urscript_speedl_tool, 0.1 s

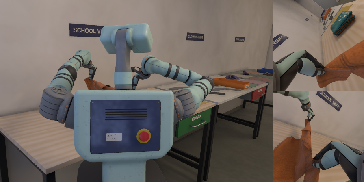R -8 290 1221, -31 95 4, -19 -10 98, 0, tips 10 29 105, 17 39 104, 5 41 106. L -280 289 1493, -15 95 28, -40 20 -90, 0, tips 12 -31 106, 18 -40 105, 5 -41 106. Base. Camera 1336, 1 24 97, 100 -5 0

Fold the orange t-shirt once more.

speedl(in_tool([0.015, -0.011, 0.002, 0.00, 0.00, 0.00]), a=5) # right
rq_move(255) # right
set_thumb([0.000, 0.000, 0.000]) # right
set_index([0.000, 0.000, 0.000]) # right
set_middle([0.000, 0.000, 0.000]) # right
speedl(in_tool([-0.007, 0.016, 0.000, 0.00, 0.00, 0.00]), a=5) # left
rq_move(255) # left
set_thumb([0.000, 0.000, 0.000]) # left
set_index([0.000, 0.000, 0.000]) # left
set_middle([0.000, 0.000, 0.000]) # left
set_base([0.011, -0.010, 0.00])
